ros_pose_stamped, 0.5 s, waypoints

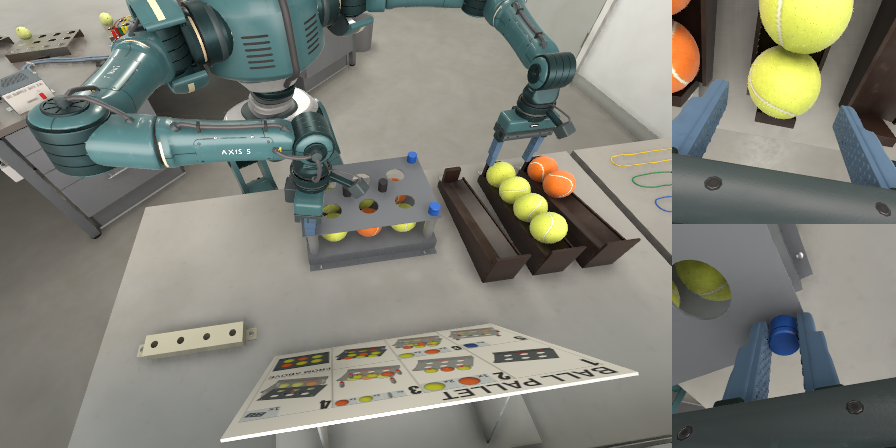R 423 -148 127, -7 -10 -99, 80 -60 0, 21. L 521 349 103, 0 -1 -100, -45 -89 1, 79. Base. Camera 791 -307 626, -53 31 -79, 57 82 -6
right_pose: {position: {x: 0.4226, y: -0.1482, z: 0.1270}, orientation: {x: 0.894, y: 0.444, z: -0.054, w: 0.029}}
right_gripper: {position: 0.0209}
left_pose: {position: {x: 0.5213, y: 0.3492, z: 0.1026}, orientation: {x: 0.972, y: -0.234, z: 0.000, w: 0.003}}
left_gripper: {position: 0.0795}
base: {forward: 0.0000, left: 0.0000, turn_left: 0.000}

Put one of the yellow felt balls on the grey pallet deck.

right_pose: {position: {x: 0.4226, y: -0.1490, z: 0.1287}, orientation: {x: 0.894, y: 0.444, z: -0.058, w: 0.033}}
right_gripper: {position: 0.0339}
left_pose: {position: {x: 0.5211, y: 0.3491, z: 0.1023}, orientation: {x: 0.972, y: -0.234, z: 0.000, w: 0.003}}
base: {forward: -0.0001, left: 0.0001, turn_left: 0.000}
